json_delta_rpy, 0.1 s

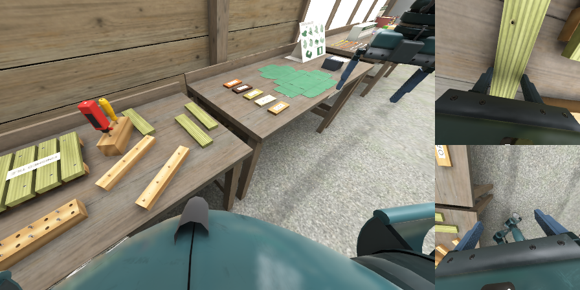R 421 -443 316, 1 1 -100, -64 -77 -1, 110. L 224 706 28, 0 0 -100, 52 -86 0, 58. Base. Camera 108 -10 498, 67 -8 -73, -12 -99 0

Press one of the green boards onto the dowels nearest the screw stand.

{"left": {"position": {"x": 0.7, "y": -2.0, "z": 15.1}, "rotation": {"roll": 0.0, "pitch": 0.0, "yaw": 0.2}, "grip": 0.39}}
